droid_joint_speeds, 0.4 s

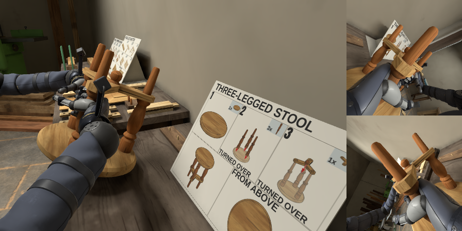R joints 7 38 -34 120 114 -39 29, 345 11 250, -48 86 15, 85 50 -17, 15, tips 18 2 125, 19 32 77, 6 31 76, -8 25 79, -20 36 104. L joints 13 46 -30 111 129 -57 22, 365 68 244, -61 -79 10, -76 61 22, 16, tips 11 -3 125, 20 -36 73, 6 -34 77, -9 -26 78, -20 -29 82. Torso joints 697. Base. Camera 260 -635 437, 47 80 -37, 86 -51 -2

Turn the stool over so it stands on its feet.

[0.08, 0.20, 0.08, 0.09, 0.28, 0.02, 0.70, 0.82, -0.007, -0.001, 0.002, -0.001, 0.007, -0.010, 0.000, 0.000, 0.000, 0.000, 0.000, 0.000, 0.000, 0.000, 0.000, 0.36, 0.04, -0.27, 0.11, -0.07, 0.15, 0.99, 0.84, 0.000, 0.000, 0.000, 0.000, 0.000, 0.000, 0.000, 0.000, 0.000, 0.000, 0.000, 0.000, 0.000, 0.000, 0.000, 0.000, 0.000, 0.000, 0.000]
